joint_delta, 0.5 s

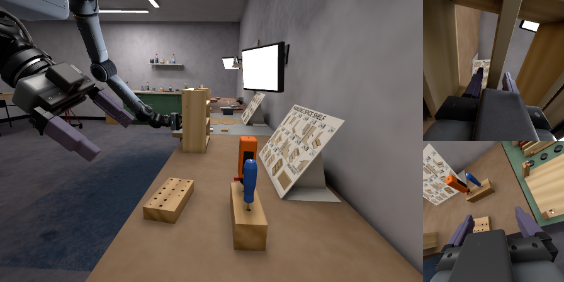R joints 41 69 -81 110 -7 -28 103, 511 -295 1137, 68 22 -70, 1 -96 -30, 94. L joints -12 23 -1 52 17 45 125, 426 518 999, 99 13 0, 0 0 100, 45. Torso joints 736. Base. Camera 744 -598 1227, -17 94 -28, 98 19 2

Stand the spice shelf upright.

R500500500501500499500500 L338504522656556486532540 B500500500
